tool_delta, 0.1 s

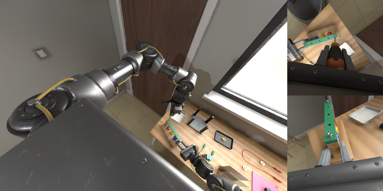R 272 798 175, -37 47 80, 91 0 42, 24. L 201 601 326, -1 100 0, 9 0 100, 32. Base. Camera 871, 0 78 62, 100 0 0

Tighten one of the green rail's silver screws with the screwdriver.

R500500500500500500494 L500500502500500475468 B500500500
